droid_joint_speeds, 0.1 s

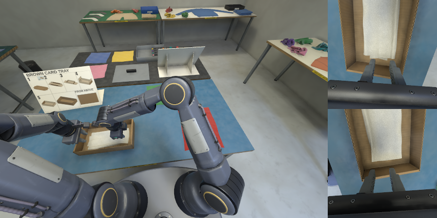R joints -37 62 25 83 -51 61 -4, 386 187 122, 17 0 -99, 99 0 17, 31. L joints 5 16 -28 115 -8 31 -117, 384 398 123, 17 1 -99, -99 0 -17, 31. Torso joints 508. Base. Camera 48 -7 736, 62 -8 -78, -13 -99 0

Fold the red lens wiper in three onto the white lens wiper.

[0.27, -0.36, 0.05, 0.40, 0.10, -0.03, -0.15, 0.69, -0.56, -0.10, -0.06, 0.12, -0.37, 0.22, 0.70, 0.69, 0.001, 0.000, 0.000, 0.00]
